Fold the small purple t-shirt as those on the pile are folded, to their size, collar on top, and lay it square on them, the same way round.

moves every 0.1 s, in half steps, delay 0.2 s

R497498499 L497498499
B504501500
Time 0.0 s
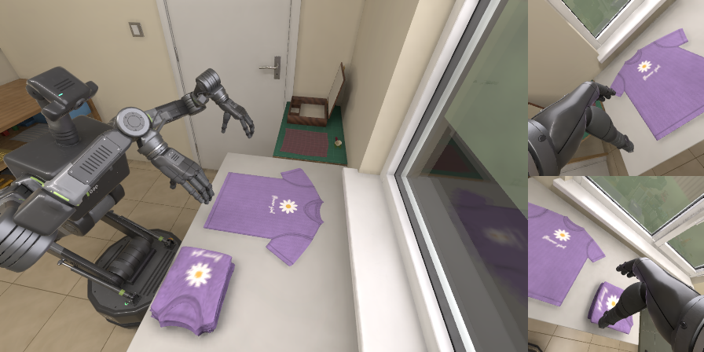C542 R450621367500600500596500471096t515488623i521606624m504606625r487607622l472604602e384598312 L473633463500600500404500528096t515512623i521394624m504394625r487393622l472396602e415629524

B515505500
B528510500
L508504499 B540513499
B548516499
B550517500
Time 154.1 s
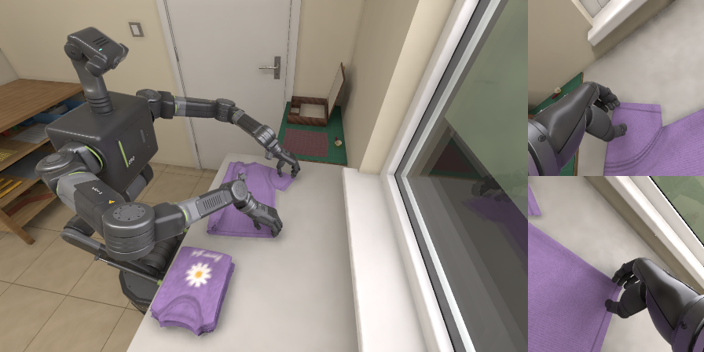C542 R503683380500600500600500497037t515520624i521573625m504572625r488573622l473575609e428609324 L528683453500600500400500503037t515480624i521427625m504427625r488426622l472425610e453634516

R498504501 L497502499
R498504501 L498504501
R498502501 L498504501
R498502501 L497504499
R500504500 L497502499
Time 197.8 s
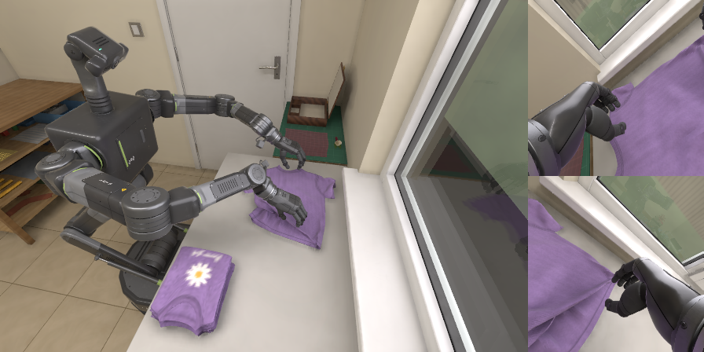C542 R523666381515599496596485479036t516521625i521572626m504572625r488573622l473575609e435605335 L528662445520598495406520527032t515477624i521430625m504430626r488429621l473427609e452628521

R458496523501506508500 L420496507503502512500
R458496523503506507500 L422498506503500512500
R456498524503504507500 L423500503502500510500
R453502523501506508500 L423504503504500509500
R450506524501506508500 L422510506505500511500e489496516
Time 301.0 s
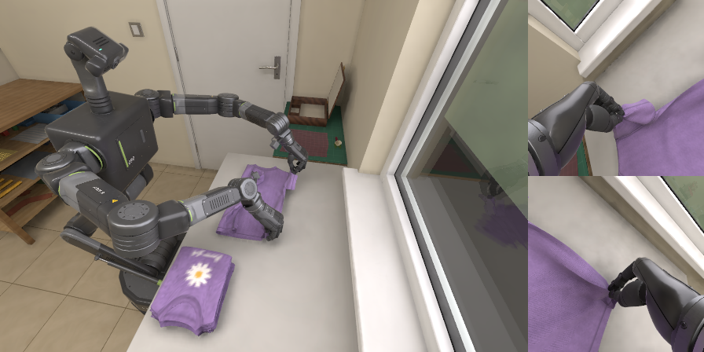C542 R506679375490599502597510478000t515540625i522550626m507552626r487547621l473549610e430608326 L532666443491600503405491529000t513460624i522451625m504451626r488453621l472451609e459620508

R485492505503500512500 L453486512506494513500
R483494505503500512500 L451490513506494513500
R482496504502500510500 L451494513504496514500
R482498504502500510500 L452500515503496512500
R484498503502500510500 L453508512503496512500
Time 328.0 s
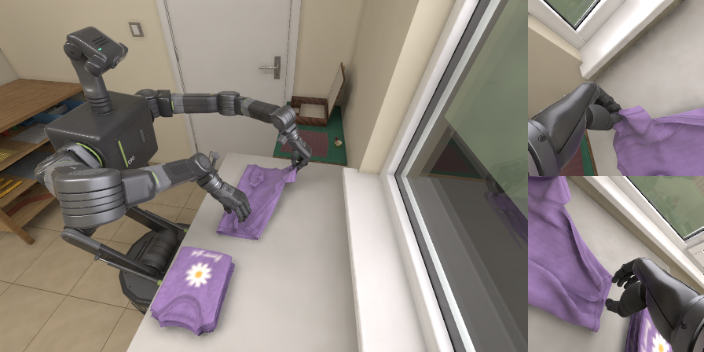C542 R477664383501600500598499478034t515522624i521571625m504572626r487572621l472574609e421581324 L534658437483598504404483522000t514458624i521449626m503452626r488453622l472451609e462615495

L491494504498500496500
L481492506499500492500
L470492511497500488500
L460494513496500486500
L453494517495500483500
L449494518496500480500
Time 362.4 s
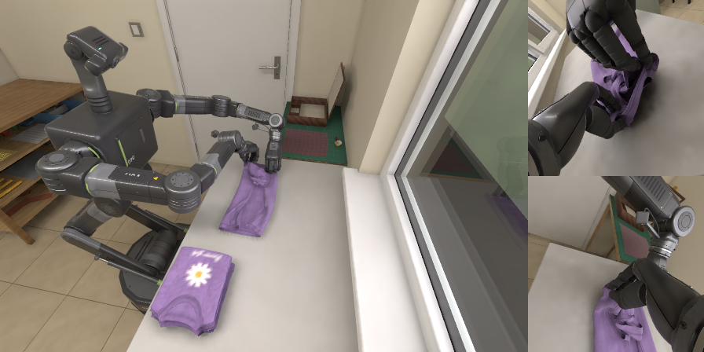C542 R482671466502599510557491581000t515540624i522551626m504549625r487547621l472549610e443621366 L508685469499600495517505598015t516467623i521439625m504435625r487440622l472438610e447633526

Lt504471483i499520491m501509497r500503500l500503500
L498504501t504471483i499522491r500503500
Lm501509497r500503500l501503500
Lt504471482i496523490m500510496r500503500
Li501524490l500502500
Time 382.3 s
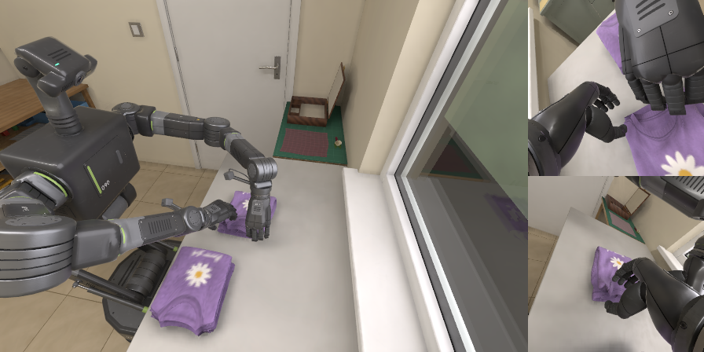C542 R463668378504598521557480580042t515518624i521575625m504576625r487575622l473578609e416577296 L493668371504597525517475595042t515482624i521425625m504425625r487425622l472422609e456620446

Re500496504
hold
L498496501
hold
R497498503
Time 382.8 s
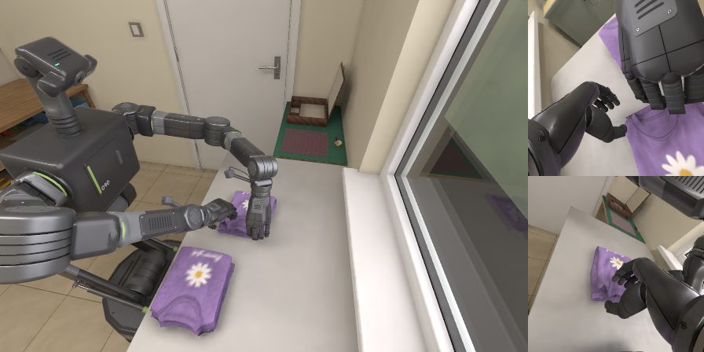C542 R463667378504598520557481580042t515518624i521575625m504576625r487575622l473578609e416576297 L494668371504597524517476596042t515482624i521425625m504425625r487425622l472422609e456620446

R494502511500502500500e501542473 L498500505
R493502514500506500500e497586444 L499502507498500501500
R494506511497512499500 L502504510496500502500
R498506514497518497500 L503506512494500501500
R497510523496520495500 L502512514492500501500
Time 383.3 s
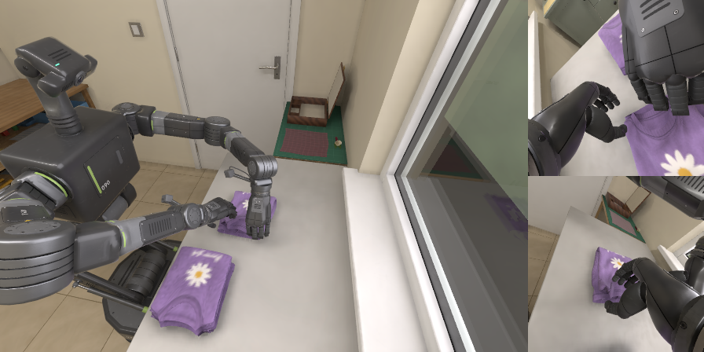C542 R462668380504598520559482578042t515518624i521575625m504576625r487575622l473578609e416590289 L494668372504597523517477596042t515482624i521425625m504425625r487425622l472422609e456621448

R496514526496522495500 L503516516490500502500
R496518526495524498500 L503518516490500502500
R496522521495522498500 L502522514492500501500
R497522519495520498500 L502522510492500501500
R496522515495516498500 L500524509494500501500
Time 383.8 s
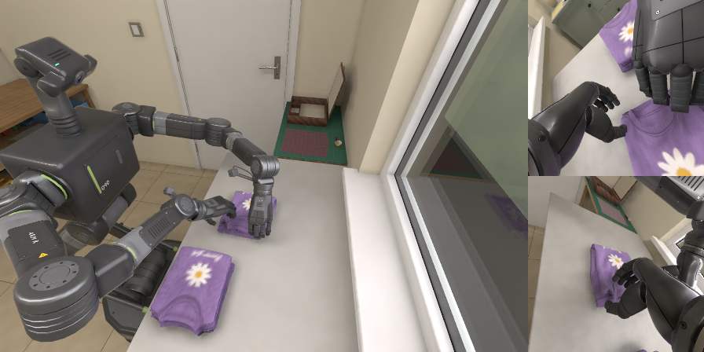C542 R462672385510599514574483566042t515518624i521575625m504576625r487575622l473578609e420605290 L495673375502599515517484597042t515482624i521425625m504425625r487425622l472422609e455626453

R496518511497512497500 L501518506496500500500
R497514508497508499500 L500514504496500500500
hold
R498502501500502500500
hold
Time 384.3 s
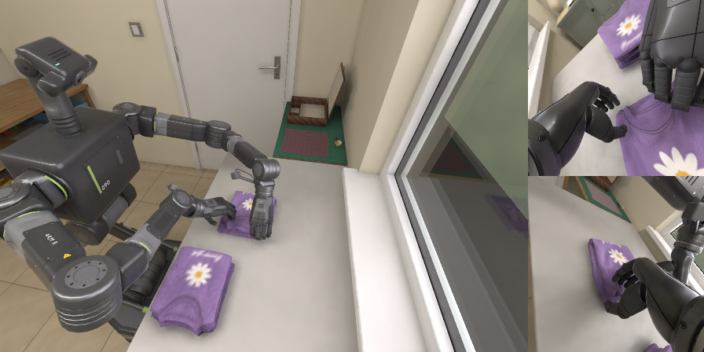C542 R462678387512599509581485557042t515518624i521575625m504576625r487575622l473578609e423611294 L495678377502599510517489598042t515482624i521425625m504425625r487425622l472422609e454630455

hold
hold
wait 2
R499498498
hold
hold
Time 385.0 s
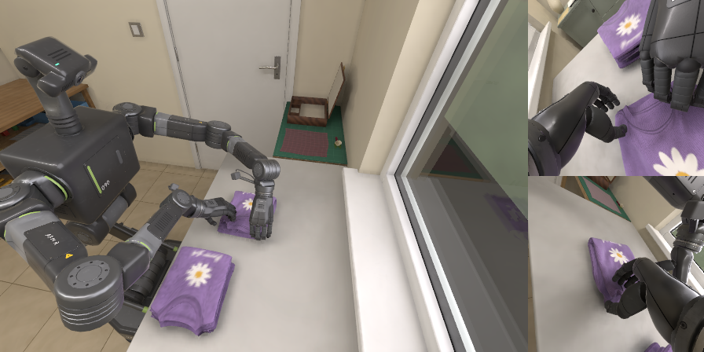C542 R462678387512599510581484556042t515518624i521575625m504576625r487575622l473578609e423611294 L495678377502599510517489598042t515482624i521425625m504425625r487425622l472422609e454630455

hold
R498504501 L498504501
R498510501499500498500 L497512499
R498514501 L497514499
R498514501 L497512499
R498514501 L497512499
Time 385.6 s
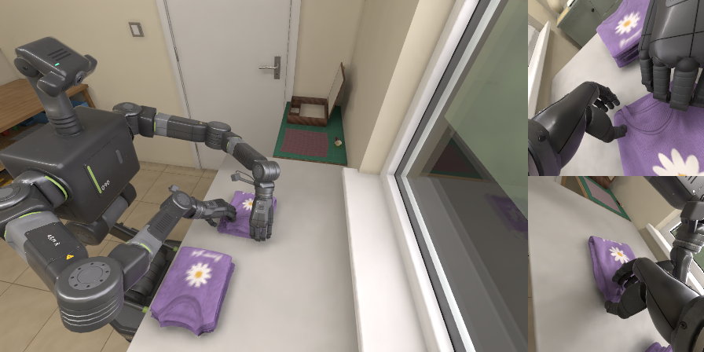C542 R462680387513599509581484557042t515518624i521575625m504576625r487575622l473578609e423613294 L495680377502599510517489598042t515482624i521425625m504425625r487425622l472422609e454631455

R498512501498500501500 L497512499
R498506501 L498508501
Le501494497
L498498501
hold
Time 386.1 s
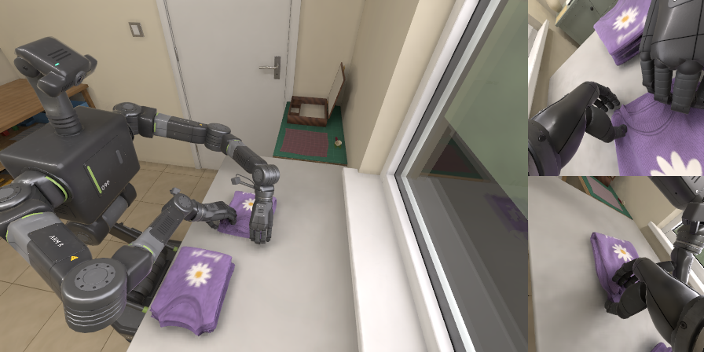C542 R462683387513599508581485557042t515518624i521575625m504576625r487575622l473578609e423615294 L495683376502599510517489598042t515482624i521425625m504425625r487425622l472422609e454632455

hold
R500502500 L500500500
R500506500 L500504500
R498510501 L498508501
R498512501502500499500 L498510501
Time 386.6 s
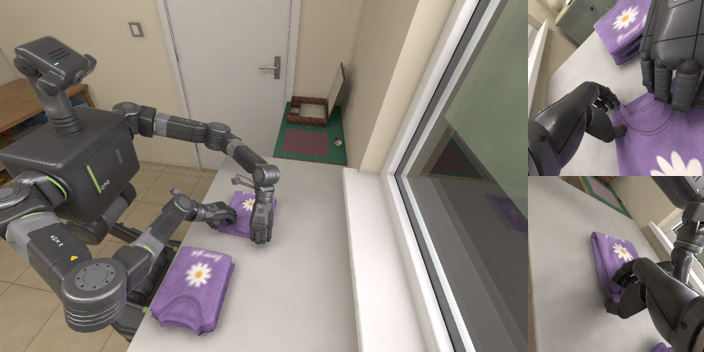C542 R462684387513599508581485557042t515518624i521575625m504576625r487575622l473578609e423615294 L495684376502599510517489598042t515482624i521425625m504425625r487425622l472422609e454632454

R500510500 L498510501
R500510500m500500501 L498506501
R500508500t500505500i500498500r500496500l500496500
R500506500t501511499i500495500m500498500l500495500
R500504500t502517497i500492499m500496499r500496500 Lt501499500
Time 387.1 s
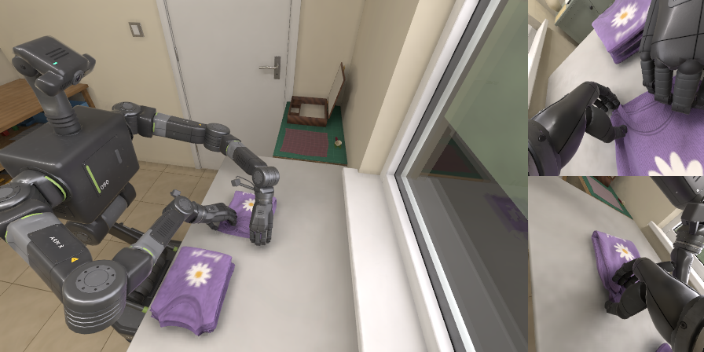C542 R462685387513599509581484557042t515518624i521575625m504576625r487575622l473577609e423617294 L495685376502599510517489598042t515482624i521425625m504425625r487425622l472422609e453632454

Rt501512498r500497500l500497500 L499504503
Rt500504500m500496500r500496500l500496500 Lt501498500
Rt499497501i500498500r500496500l500496500
Rt499496501r500496500l500496500
Rr500497500l500497500
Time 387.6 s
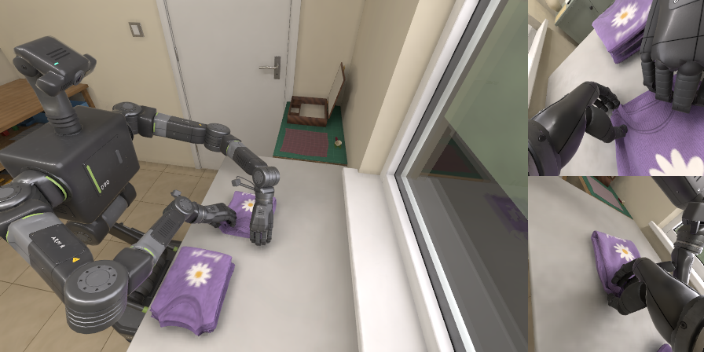C542 R462685387513599510581484557024t516531623i521569625m504571625r487568622l472570609e423617294 L495685376502599510517489598042t515482624i521425625m504425625r487425622l472422609e453632454

Rt500497501
Li500499500
Rt500501500i500498500m500498500 Lt500497500i500502500m500502500r500504500l500503500
R497502497503500497500t501516495i499491498m500494499r500499500 Lt500495500i500505500m500504500r500506500l500505500
R497504497505500491500t503531487i499482495m500490497 Lm500504500l500505500
R497504497507500490500t505537481i499478492m501487496r500499500l500499500 Li500505500m500504500r500506500l500505500
R497504499507500490500t504527486i500482494m501489497r500498500l500497500 Lt500495500i500505500m500504500r500506500l500505500
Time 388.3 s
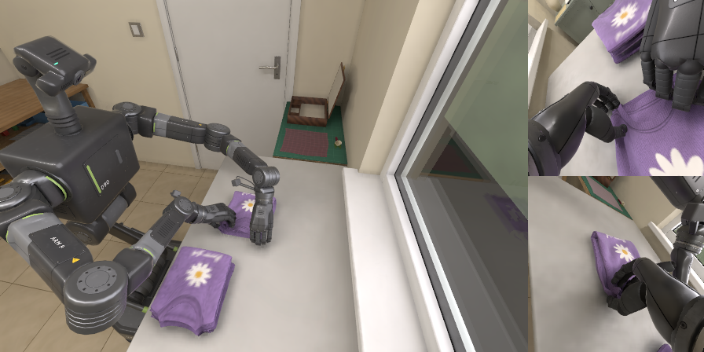C542 R462685387515598511580481556016t516536622i521565624m504568624r487565622l472567609e422619293 L496685376502599511517489598038t515481624i521428625m504427625r487429622l472426609e453632454

R496504500507500490500i500481493r500497500 Li500505500m500504500r500506500l501505500
R494504501507500490500t504523487i499480493m500491498r500496500l500496500 Lt500495500i500505500m500504500r500506500l501505500
R494504501507500490500t504525486i498478492m500489497r500496500l500496500 Lt500494500i500505500m500504500r500506500l500505500
R496504502507500490500t504525485i498477491r500496500l500496500 L497502499t500494500i500505500m500504500r500506500l500505500
R497506497507500490500t504526484m500489496r500497500l500497500 Lt500498500i500505500m500504500r500506499l500505500
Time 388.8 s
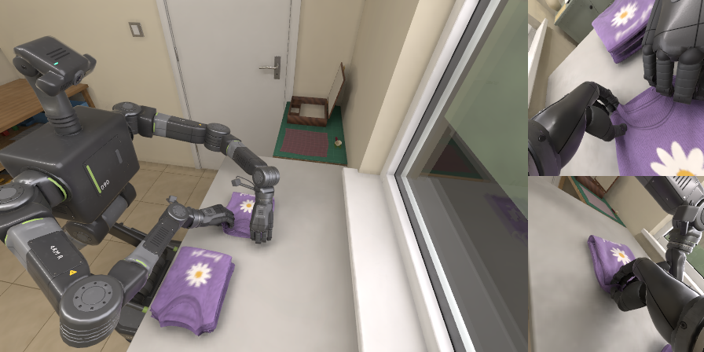C542 R462685387525595517578470555001t516546619i521562624m504562624r487561622l472563609e415633289 L495685376502599511517489598030t515479625i521435625m504433625r487438622l473433609e453632454

R498506495507500490500t505527484i501476490m500488496r500497500l500497500 L498504501i500505500m500504500r500506499l500505500
Li500505500m500505500r500506500l500505500
R499506498501502497500 Li500506500m500505500r500505500l500505500
Rt506528483i504475490m502488495r500498500l500499500 L498504501i500506499m500505500r500505500l500505500
R499506498 Li500506499m500505500r500505500l500505500
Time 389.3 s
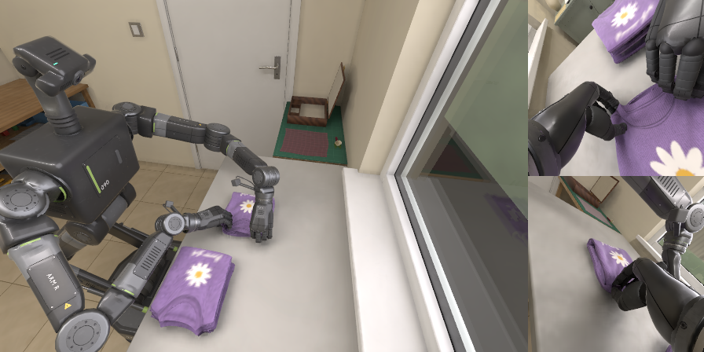C542 R462685387531592522575462554000t514546619i516562625m503561624r487558622l472558609e397661292 L495685376502599511517489598022t516478625i521442626m504440625r487447622l472441609e453632454

Li500506499m500505500l500505500
Ri504474490r501498499 Li500504500m500505500l500506500
Rm501488495 Li500504500m500505500
Rt505529482i502474489m500487495l500499500 Li500504499m500505500
R498506501r500498500 Lm500506500
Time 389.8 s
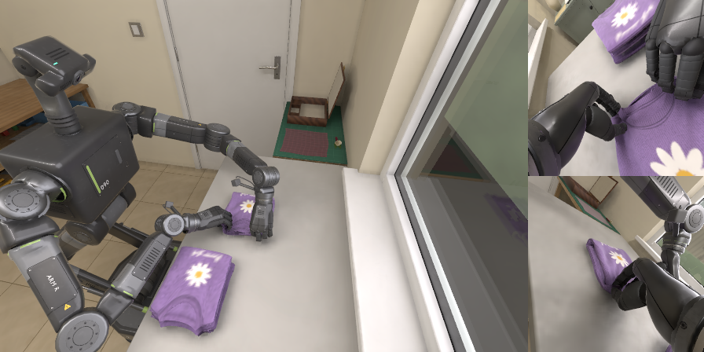C542 R462686387532592522575461553000t517546620i521562626m504561624r487557622l472558609e396662292 L495685376502599511517489598016t516479625i521449626m504447626r487453622l472449610e453632454

Rt503530482r500498500l500498500 Lt500483497i499505498m500503498
Ri497474489m501487495r500498500e478534519 Lt502465490i498512495m501506496
Ri498474488r500498500 Lt505451479i497519489m501510493
Rt504530481i498473488m502486494r500498500 Lt506452476i497521488m501511494
Rr500497499 Li497522487
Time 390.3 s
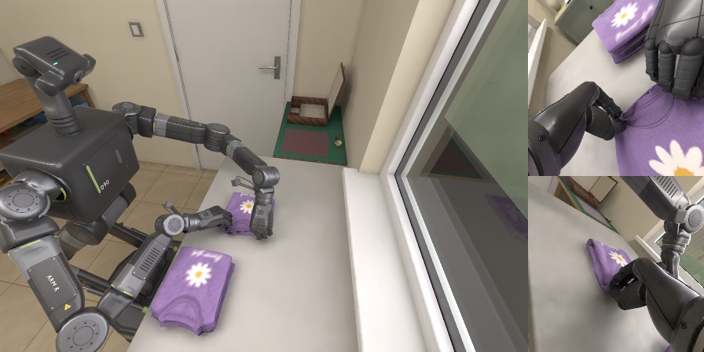C542 R462686387532592523575461553000t517546620i522561626m503560625r488555622l472556609e394666294 L495685376502599511517489598003t515472624i521455624m505453624r487453622l472451609e453632454

Lt506455476m500512494
Lt506454475m501513493
hold
hold
hold
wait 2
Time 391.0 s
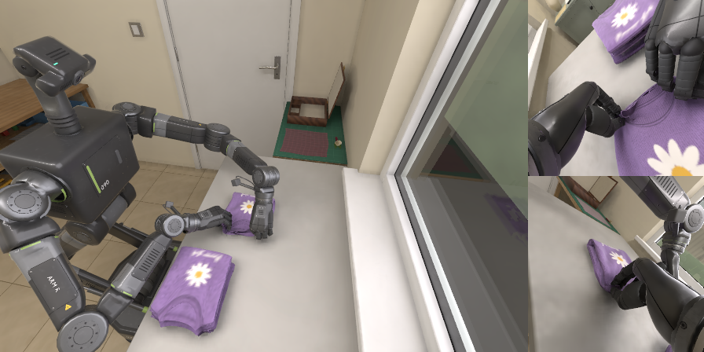C542 R462686387532592522575461553000t516546620i519562626m504560625r487554622l472555609e393666294 L495685376502599511517489598000t516468624i521453625m504453625r487453622l472451609e453632454

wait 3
R498502501 L499500503
R500496500497500503500 L499494503
R501486502496500506500 L501486502
R501476502495500509500t505531481 L502478504498500501500
R500468504495500509500 L501470506
R501462506493500510500l500499500 L499464507
R502462510494500511500e538482516 L500464509
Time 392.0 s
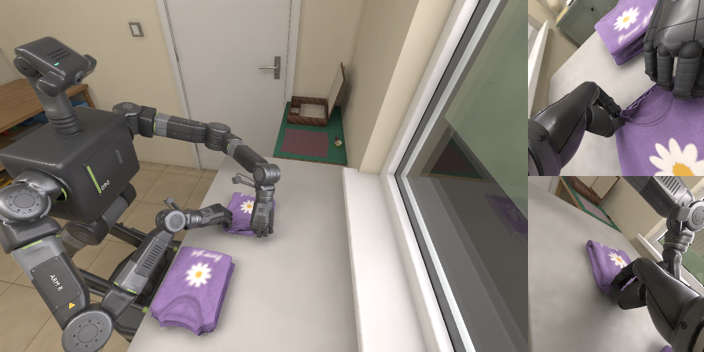C542 R462682387528594520577466554000t516546620i519562626m504560625r487553621l472555609e397664295 L496682377501599510517490598000t516468624i521453625m504453625r487453622l472451609e454631454

R502464510495498513500t505531480i501472487 L502466510498500501500
R502468510497498512500m500485494 L502470510
R502470510496500511500 L500472509
R501478508497500508500 L500478509
R501484506498500505500r500499500 L501484506498500501500
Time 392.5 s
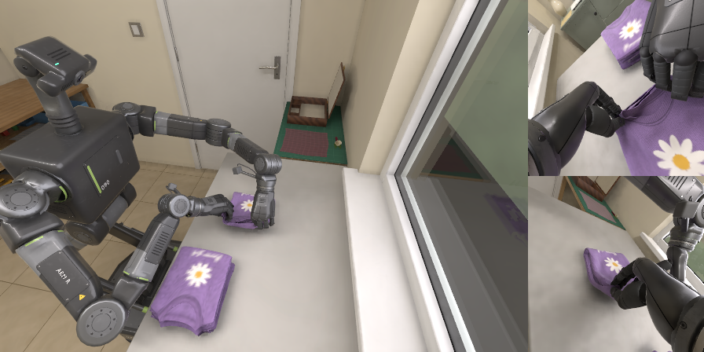C542 R463673390517597515580477556000t516546621i519562626m503560625r487553621l472554609e408658299 L496673379501600509517491598000t516468624i521453625m504453625r487453622l472451609e454628457

R499492503 L500492504
hold
R498498501
Rl500499500 L497498499
Rt505532480
R498498501
hold
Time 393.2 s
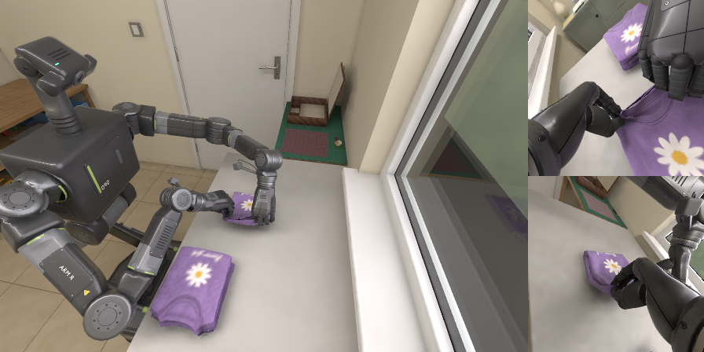C542 R463671390515598514580480556000t516546621i519562626m503559626r487552621l472554609e410656300 L497671380501600508517492598000t516468624i521453625m504453625r487453622l472451609e454627458

Ri500471487
R499492503 L497492503
R501484506499500503500m502485493 L499484507
R501476513499498503500r500499500 L501476513499500498500
R503470516497498503500t504532479i497471487 L504470518
R504466518497498503500 L505464522
R505462522497498503500 L504460524
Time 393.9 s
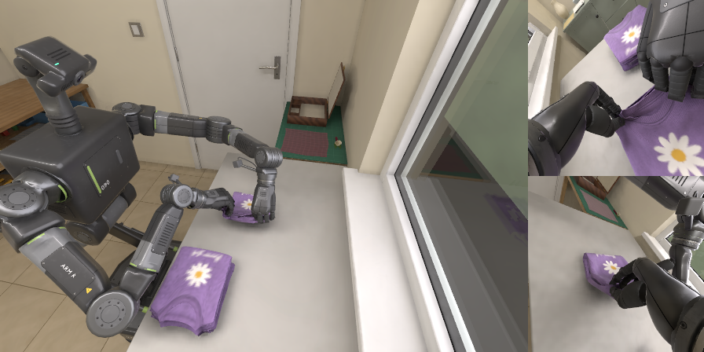C542 R464668392513598514580481557000t518547621i523561626m503558625r487552621l472554609e414653303 L497668382501600508517492598000t516468624i521453625m504453625r487453622l472451609e455625460

R504460524497498503500 L502460525
R504460524497500503500l501499500 L505460526e499478518
R505462526497500503500 L507462530498500501500e500478520
R506464528497498503500 L507464530
R507466530497498503500 L506466534m501513493
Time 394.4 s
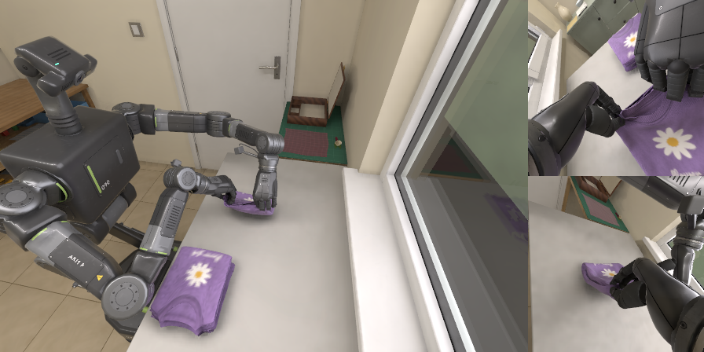C542 R465658398510599511580486558000t517547621i521561627m503558625r487551621l472553609e423647311 L499658389502600507517492598000t516468624i521453625m504453625r487453622l472451609e455620465

R507468532 L506468534
R507468532499500503500e528454523 L508468534499500498500
R507466530497498503500e529438516 L508466534497500499500t506454475
R507464525497498503500e524438516 L505466531
R505464526499498503500i498470487e520454522 L504466529
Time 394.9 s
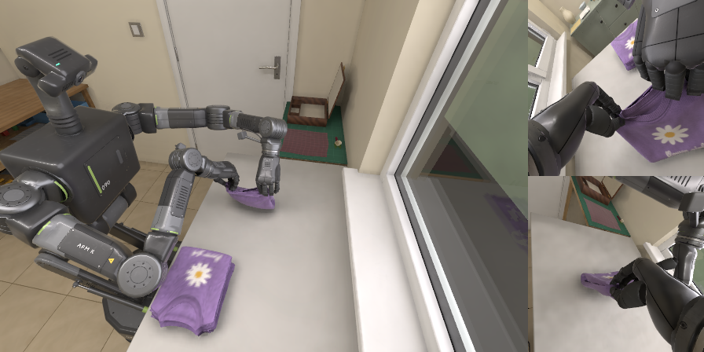C542 R468650406506599509580490559000t517547621i521561627m503558625r487551621l473553609e430636318 L501649398502600506517494598000t516468624i521453625m504453625r487453622l472451609e454617470

R504462524499498503500 L505462526498500501500
R503460523497498503500t504533479 L505458526
R504456518497498503500i498470486m502486494r500499500 L503454523
R500456511 L500456515500500500500
R497456503499500503500t504534478l500499500 L500454504
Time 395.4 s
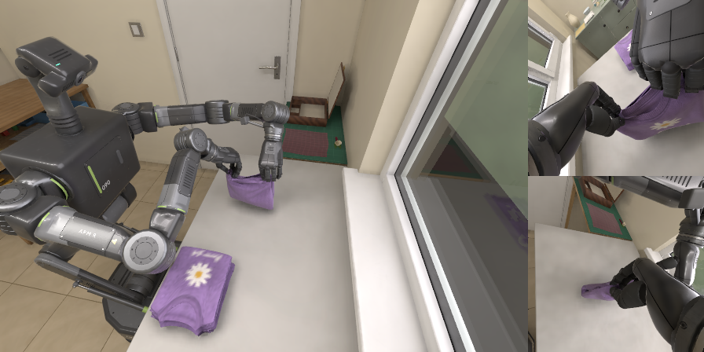C542 R469640413503600506579494561000t517546621i521561627m503558625r487551621l473553609e435625325 L503640406501600504517496598000t516468624i521452625m504453625r487453622l472451609e453612473

R497456499m501485493r500499500 L497454499
R497458499 L497456497
R497462499498500501500 L497462497
R497470497 L497470499
R498478496i498469486 L497478499
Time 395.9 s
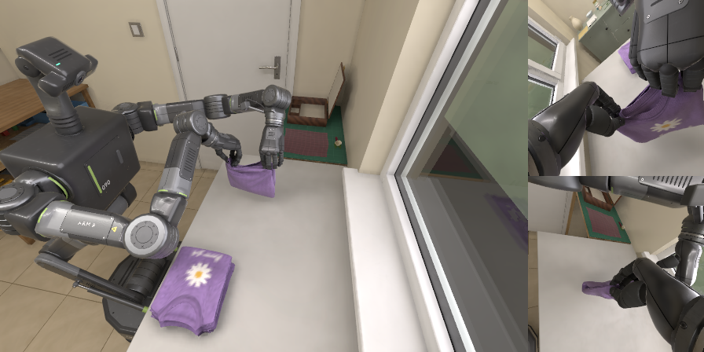C542 R470629415501600505579496562000t517546621i521561627m501556626r487550622l473552609e437617328 L503629407501600504517496598000t516468624i521452625m504453625r487453622l472451609e454607471

hold
R497494499 L498494496
Rt504535478r500499500
Rl500499500 L497496499
hold
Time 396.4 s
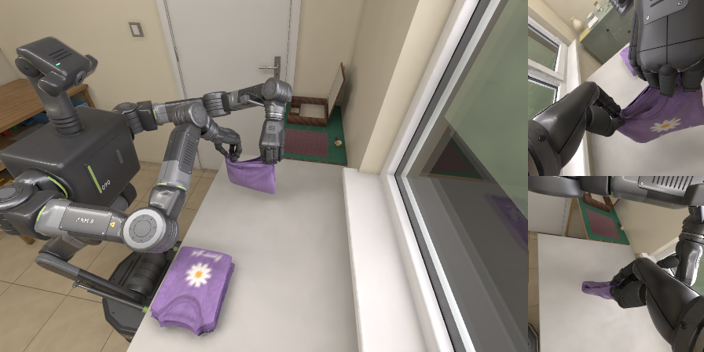C542 R470626414501600505579497562000t517546622i521561627m501555625r487550622l473552609e437615328 L503625407501600504517496598000t516468624i521452625m504453625r487453622l472451609e454605470

Rm504487493
R497498497 L497498497
R496498495t504535477 L496496495
Rm501486493
hold
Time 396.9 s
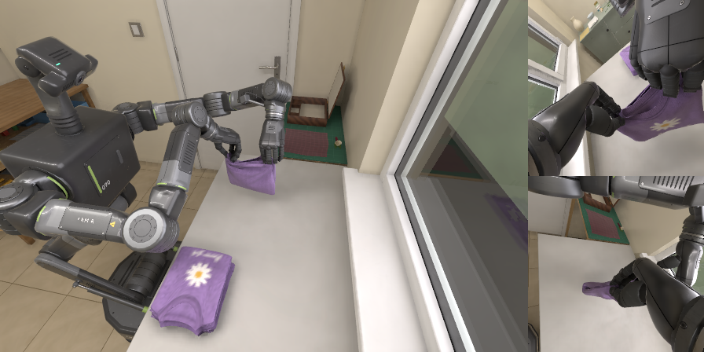C542 R470626414501600505579497562000t518547622i521561627m504556626r487549622l473551609e437615328 L503625407501600504517496598000t516468624i521452625m504453625r487453622l472451609e454605471

L497498499
hold
hold
hold
hold
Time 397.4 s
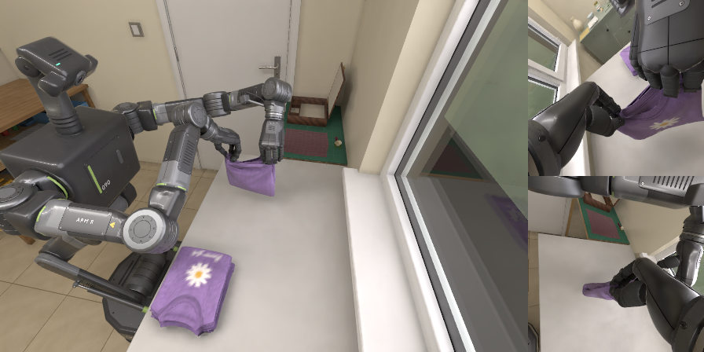C542 R469626414501600505579497562000t518547622i521561627m503556626r487549622l473551609e437615328 L503625407501600504517496598000t516468624i521452625m504453625r487453622l472451609e454605470

hold
B499497500
B496488500
B492477500
B488465500
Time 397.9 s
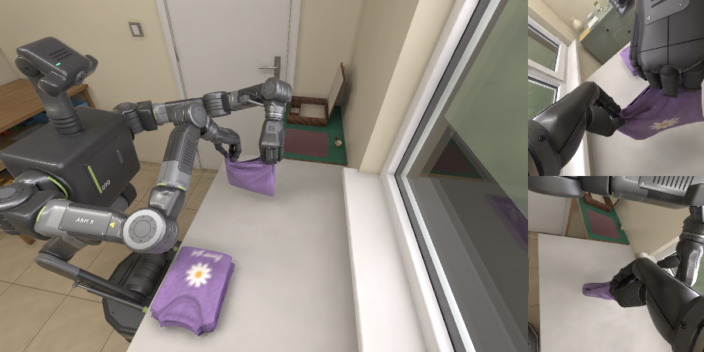C542 R469626414500600504579497562000t518547622i521561627m503556626r487549622l473551609e436615326 L503625406501600504517496598000t516468624i521452625m504453625r487453622l472451609e453605469

B484456500
B481448501
B479443501
B479439501
B479440501
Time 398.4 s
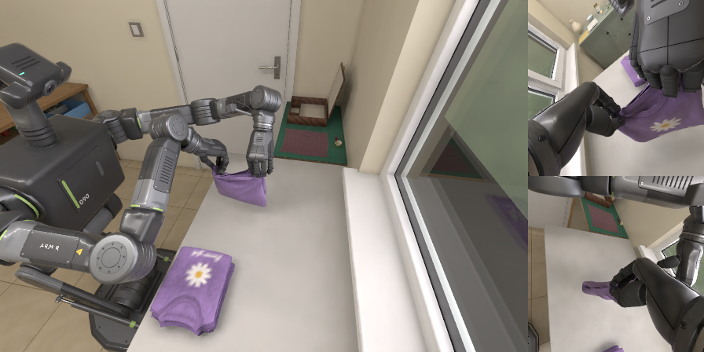C542 R457626392501600505579497562000t518547622i521561627m503556626r487549622l473551609e423615303 L491625385501600504517496598000t516468624i521452625m504453625r487453622l472451609e440605446

B479442501
B480445500
B483451500
B486459501
B489469501
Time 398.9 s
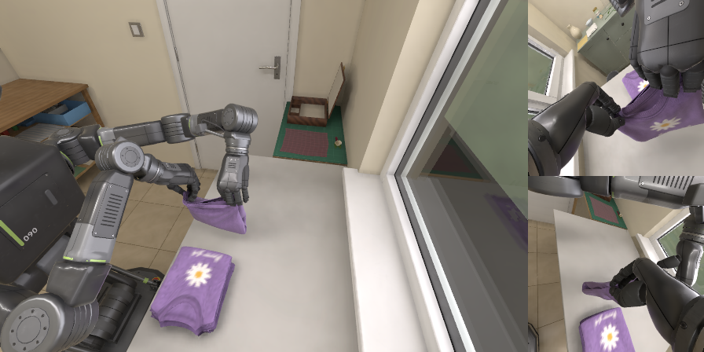C542 R441626363501600505578497562000t518547622i521561627m503556626r487549622l473551609e407615275 L474625356501600504517496598000t516468624i521452625m504453625r487453622l472451609e424605418

B493480500
B497491500
hold
hold
hold
